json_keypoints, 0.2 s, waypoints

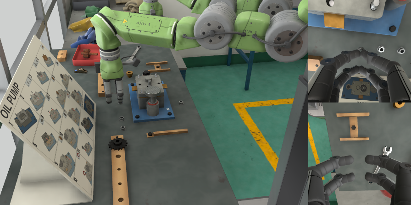R 445 -433 110, 0 0 -100, 100 1 0, 18, tips 18 -17 131, 18 17 130, -18 17 130, -18 -17 130. L 611 -68 49, 0 0 -100, -9 100 0, 0, tips 19 8 145, 18 -6 145, -18 -6 146, -18 4 145. Base. Camera 584 834 606, -10 -84 -54, -99 12 -2
{"right": {"points": [445.2, -432.9, 229.9, 426.2, -433.0, 109.9, 464.2, -432.6, 109.9], "thumb": [18.2, -17.0, 130.9], "index": [18.4, 17.0, 130.3], "middle": [-18.4, 17.1, 130.5], "ring": [-18.4, -17.0, 130.5]}, "left": {"points": [610.8, -67.5, 169.0, 610.4, -58.1, 48.9, 612.3, -78.0, 49.0], "thumb": [18.6, 7.9, 145.0], "index": [18.4, -6.1, 144.6], "middle": [-18.4, -6.3, 145.5], "ring": [-18.4, 3.8, 145.4]}, "base": [0.0, 0.0, 0.000]}

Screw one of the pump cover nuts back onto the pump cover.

{"right": {"points": [444.6, -432.7, 230.1, 425.6, -432.9, 110.1, 463.7, -432.5, 110.1], "thumb": [18.2, -17.3, 130.8], "index": [18.4, 16.5, 130.4], "middle": [-18.4, 16.6, 130.7], "ring": [-18.4, -16.5, 130.5]}, "left": {"points": [607.0, -68.7, 211.0, 604.8, -59.2, 91.0, 610.0, -78.5, 91.0], "thumb": [18.6, -5.5, 138.3], "index": [18.4, 13.4, 134.1], "middle": [-18.4, 16.2, 133.1], "ring": [-18.4, -18.5, 132.1]}, "base": [0.1, 0.1, 0.000]}
